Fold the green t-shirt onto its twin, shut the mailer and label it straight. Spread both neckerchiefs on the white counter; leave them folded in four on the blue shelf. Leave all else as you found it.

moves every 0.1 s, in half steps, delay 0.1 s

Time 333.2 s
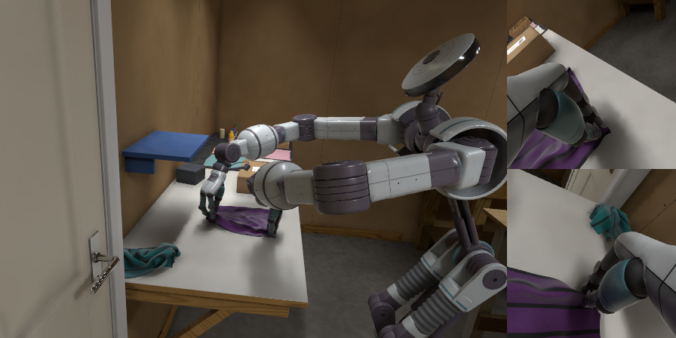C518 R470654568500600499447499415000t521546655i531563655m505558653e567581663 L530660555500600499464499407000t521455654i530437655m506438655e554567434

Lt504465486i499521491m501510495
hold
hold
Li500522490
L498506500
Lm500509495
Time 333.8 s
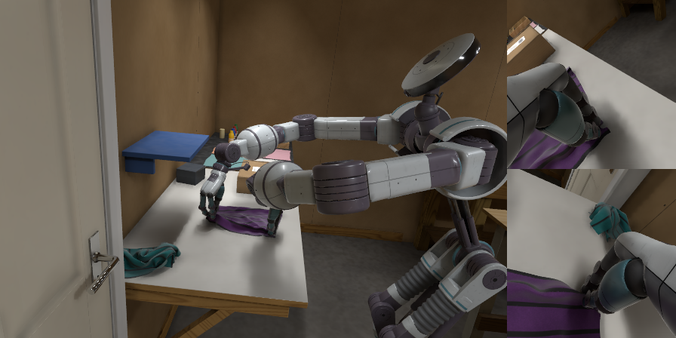C518 R470654568500600499447499415000t521546655i531563655m505558653e567581663 L530660555500600499464499407000t521453654i529436655m507440654e554567435

hold
hold
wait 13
R500498500 L500502500500498500500
R500494500500498500500 L502498500500496500500
R500490502500496500500 L502490502
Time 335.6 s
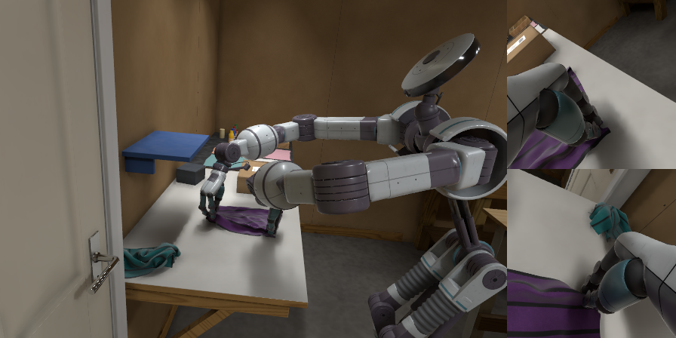C518 R470654568500600499447499415000t521546655i531563655m505558653e567580663 L530660555500600499465499406000t521453654i530436655m506440654e554567435

R500486502500494500500 L502484502502496500500
R500484502500492500500 L502478504502494498500
R502482504500492500500 L502476506500492498500
R502480506502492500500 L503472508500492500500e500474500
R503478508502492500500 L505470510500492500500
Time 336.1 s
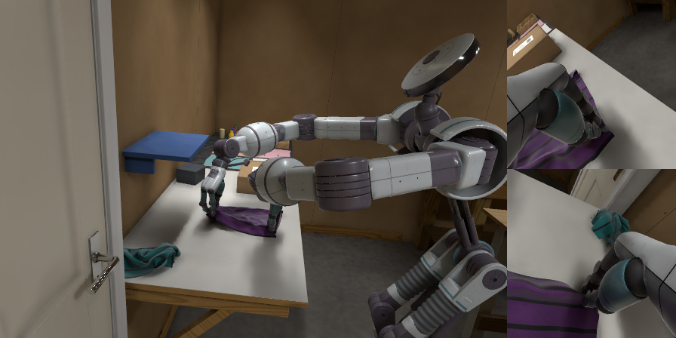C518 R471650569500600499453499412000t521546655i531563655m505558653e567580663 L530655556501600500470500405000t521453654i530436655m506441654e554564433

R503474510500490500500 L507466514500492500500
R505472512500490498500 L507464516502492500500
R505466516500490498500 L507458520502492500500
R507464520500490500500e505482512 L510458523500492500500e497464510
R512460525500488500500e509480517 L512454533500492500500e491456521
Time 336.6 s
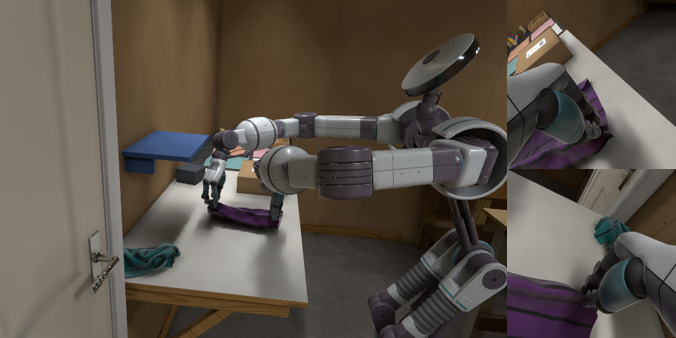C518 R472642572500600500461500408000t521546655i531563655m505558653e568578664 L532645560501600500477500403000t521453654i530436655m506441654e554558433

R512458531500488500500e511482519 L515454539500494500500
R515460537500490498500e514486521 L519454545500494500500
R515458539500490498500e516484523 L517452547500494500500
R517456543500490500500e516482525 L520452551500492500500
R517458545500490500500 L520454553500492500500
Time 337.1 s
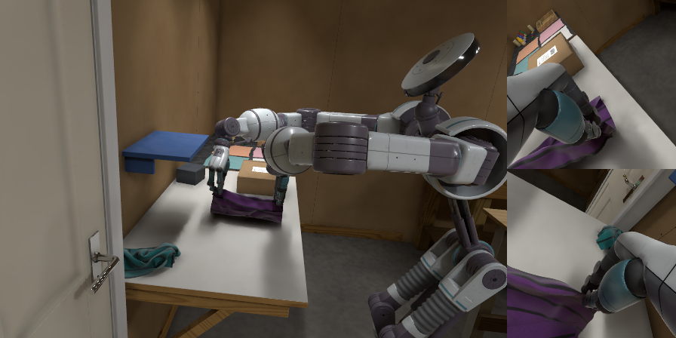C518 R476631581500600500470500405000t521546655i531563655m505558653e571573670 L536633571501600500483500401000t521453654i530436655m506441654e552547440

R515456547500490500500 L520454557502494500500
R516458551500490498500 L520456557502494500500
R515458549502490498500 L518456555500492500500e491452547
R515458549502490498500 L516456555500492500500
R513458547500490498500 L514458553500494502500
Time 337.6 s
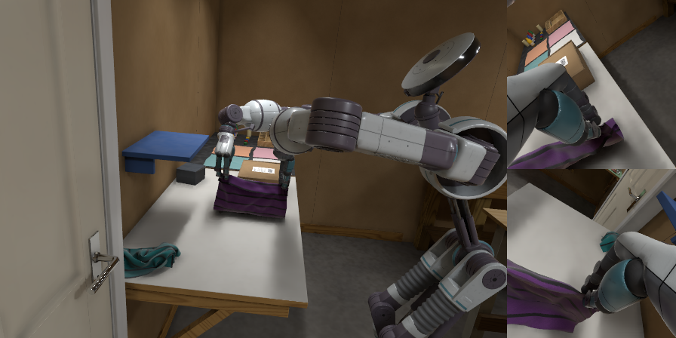C518 R480620593500600500479500402000t521546655i531563655m505558653e577569677 L541621586501600500490500400000t521453654i530436655m506441654e549536452

R511466547500490498500 L516464551500496500500e495464548
R507462544e513484517 L512460551502496500500
R509464543500496500500e513480517 L510460549
R509462543500496500500 L509462547
R509464543500496500500 L511464549
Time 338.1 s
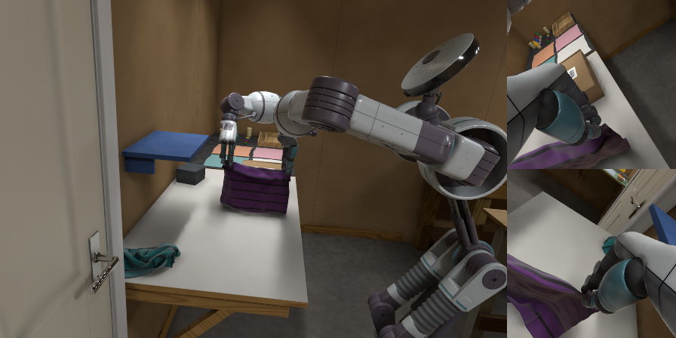C518 R483610606500600500485500401000t521546655i531563655m505558653e581565682 L544610599501600500493500400000t521453654i530436655m506441654e548526464

R509466545502496498500 L510464549
R509466547 L510464549e499478548
R507466546500498500500 L510466549e502474550
R507466546500496500500 L510468549
R507468546 L509468547
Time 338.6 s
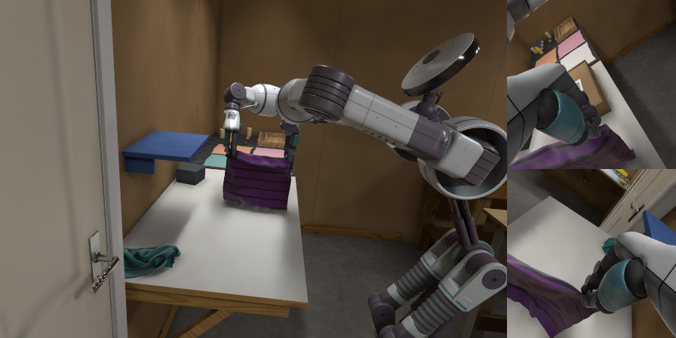C518 R485601617500600500488500401000t521546655i531563655m505558653e585562686 L547601612501600500493500400000t521453654i530436655m506441654e548521476

R507472542500496498500 L507470544
R505474538e509484507 L505474542
R505476536502498500500 L505478538e503488536
R504478532502498500500 L504480534e504486532
R504480530 L504480530
